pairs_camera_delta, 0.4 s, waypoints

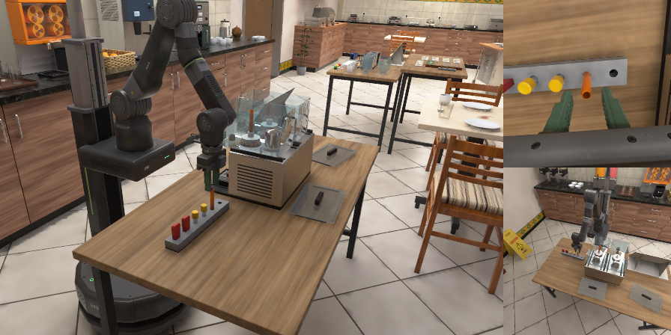R -134 60 1273, -4 91 42, 46 -36 82, 36. Base. Camera 714, 4 -91 -42

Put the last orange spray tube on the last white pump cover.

position x=-1 y=+30 z=+13 | base forward=+0 left=+0 turn_left=+0.0
